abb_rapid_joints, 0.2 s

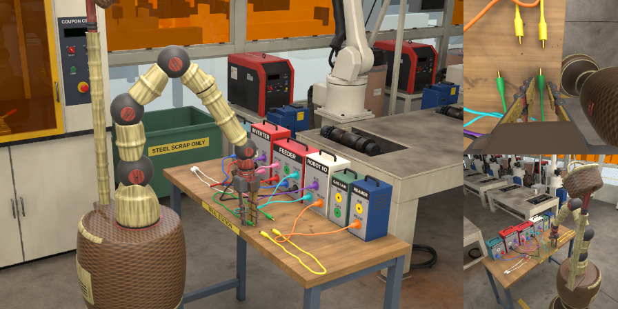R joints 19 -4 39 113 -6 30 73, 418 -144 21, 2 -6 -100, -100 -5 -2, 27. Torso joints 173. Base. Camera -619 -1742 958, 49 81 -34, 86 -51 1
MoveAbsJ [18.6,-4.4,39.2,113.1,-5.9,29.6,73.4], vmax, fine, tool0;
g_MoveTo 27.2;
Set_torso [173.2];
Set_base [0.0,0.0,0.0];

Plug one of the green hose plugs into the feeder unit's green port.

MoveAbsJ [18.3,-4.1,39.5,113.0,-7.0,29.4,74.7], vmax, fine, tool0;
g_MoveTo 17.3;
Set_base [0.1,0.0,0.0];
